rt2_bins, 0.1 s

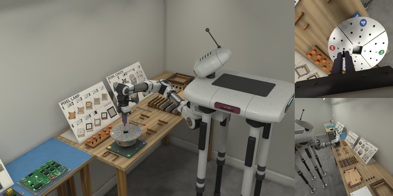R 644 204 1023, 0 0 -100, -89 46 0, 8. Base. Camera -488 1559 2063, 51 -73 -45, -82 -57 -2

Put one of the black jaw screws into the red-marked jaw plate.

0 128 128 126 128 128 128 254 128 128 128
